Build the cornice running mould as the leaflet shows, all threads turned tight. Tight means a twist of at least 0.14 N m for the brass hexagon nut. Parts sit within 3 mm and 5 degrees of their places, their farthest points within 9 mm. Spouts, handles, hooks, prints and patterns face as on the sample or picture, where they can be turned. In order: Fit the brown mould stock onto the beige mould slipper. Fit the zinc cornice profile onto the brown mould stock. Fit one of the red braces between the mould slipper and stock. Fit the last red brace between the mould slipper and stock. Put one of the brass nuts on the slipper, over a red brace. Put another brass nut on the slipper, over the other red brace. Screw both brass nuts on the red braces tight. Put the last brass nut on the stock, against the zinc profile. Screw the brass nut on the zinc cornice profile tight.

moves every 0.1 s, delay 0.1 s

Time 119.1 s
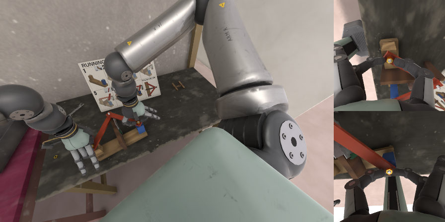C551 R466620323500600500586500551017t500481629i523601630m500516630r477600631e528512346 L421622293500600500454500589017t500518629i523399631m500484630r477400632e384518236

R500499500500447499500i500501499 L501499499500446500500r500499499
R500499499500447500500e497492495 L500499500500446500500
R500500499500460500500 L501499500500460499500
R500499499500482500500 L501500499500482500500
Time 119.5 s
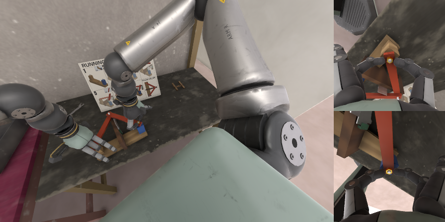C551 R466620323500600500523500597017t500481629i523603629m500516630r477602629e527509344 L421622293500600500404500527018t500518629i523399631m500483630r477397629e383522236

hold
L501499499500500500500
Li500498498
R501500500500502500500t500504500m500496500 L500499499500503500500t500496500m500504500
